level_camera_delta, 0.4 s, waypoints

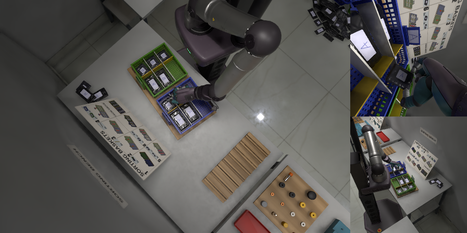R 10 1113 314, -42 69 59, -82 0 -58, 30, tips 15 16 108, 16 78 109, 7 45 63, -10 43 56, -22 42 51. Base. Camera 1972, 0 99 16, 100 0 0

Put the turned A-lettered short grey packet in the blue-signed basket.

R500511500500500500485t500509498i501491497m500500500r500500501l500500500 B500500500
